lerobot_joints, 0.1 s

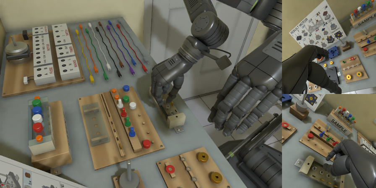R joints 126 49 -114 119 -116 73 -93, 520 -204 70, 1 0 -100, 98 -20 1, 1, tips 15 35 125, 16 59 126, 7 43 74, -10 40 66, -22 39 59. L joints 115 17 -71 93 -111 103 -110, 530 12 241, 0 0 -100, -100 0 0, 96, tips 15 12 123, 21 -106 124, 4 -106 125, -13 -107 122, -28 -104 102. Torso joints 177. Camera 825 158 517, -39 -63 -67, -86 51 2
{"right_j1.pos": 125.7, "right_j2.pos": 48.8, "right_j3.pos": -114.2, "right_j4.pos": 119.2, "right_j5.pos": -116.0, "right_j6.pos": 73.1, "right_j7.pos": -92.9, "right_grip.pos": 1, "right_thumb_x.pos": 14.9, "right_thumb_y.pos": 35.1, "right_thumb_z.pos": 124.8, "right_index_x.pos": 15.9, "right_index_y.pos": 59.0, "right_index_z.pos": 125.9, "right_middle_x.pos": 6.5, "right_middle_y.pos": 43.4, "right_middle_z.pos": 73.8, "right_ring_x.pos": -9.9, "right_ring_y.pos": 40.0, "right_ring_z.pos": 66.1, "right_little_x.pos": -21.6, "right_little_y.pos": 38.9, "right_little_z.pos": 59.5, "left_j1.pos": 114.8, "left_j2.pos": 16.8, "left_j3.pos": -70.6, "left_j4.pos": 92.8, "left_j5.pos": -111.0, "left_j6.pos": 102.9, "left_j7.pos": -110.1, "left_grip.pos": 100, "left_thumb_x.pos": 15.0, "left_thumb_y.pos": 12.0, "left_thumb_z.pos": 123.1, "left_index_x.pos": 21.1, "left_index_y.pos": -105.6, "left_index_z.pos": 124.2, "left_middle_x.pos": 3.9, "left_middle_y.pos": -106.2, "left_middle_z.pos": 125.3, "left_ring_x.pos": -12.6, "left_ring_y.pos": -106.9, "left_ring_z.pos": 121.5, "left_little_x.pos": -28.2, "left_little_y.pos": -104.4, "left_little_z.pos": 102.2, "t1.pos": 177.3}

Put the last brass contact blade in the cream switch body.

{"right_j1.pos": 123.8, "right_j2.pos": 40.9, "right_j3.pos": -113.9, "right_j4.pos": 106.5, "right_j5.pos": -115.1, "right_j6.pos": 70.6, "right_j7.pos": -94.7, "right_grip.pos": 2, "right_thumb_x.pos": 15.0, "right_thumb_y.pos": 35.2, "right_thumb_z.pos": 124.8, "right_index_x.pos": 15.9, "right_index_y.pos": 58.8, "right_index_z.pos": 125.8, "right_middle_x.pos": 6.5, "right_middle_y.pos": 43.5, "right_middle_z.pos": 73.4, "right_ring_x.pos": -10.0, "right_ring_y.pos": 40.1, "right_ring_z.pos": 66.3, "right_little_x.pos": -21.4, "right_little_y.pos": 38.8, "right_little_z.pos": 59.4, "left_j1.pos": 114.8, "left_j2.pos": 16.8, "left_j3.pos": -70.6, "left_j4.pos": 92.9, "left_j5.pos": -111.0, "left_j6.pos": 103.0, "left_j7.pos": -110.0, "left_grip.pos": 100, "left_thumb_x.pos": 15.0, "left_thumb_y.pos": 12.0, "left_thumb_z.pos": 123.1, "left_index_x.pos": 21.1, "left_index_y.pos": -105.6, "left_index_z.pos": 124.2, "left_middle_x.pos": 3.9, "left_middle_y.pos": -106.2, "left_middle_z.pos": 125.3, "left_ring_x.pos": -12.6, "left_ring_y.pos": -106.9, "left_ring_z.pos": 121.5, "left_little_x.pos": -28.2, "left_little_y.pos": -104.4, "left_little_z.pos": 102.2, "t1.pos": 177.3}
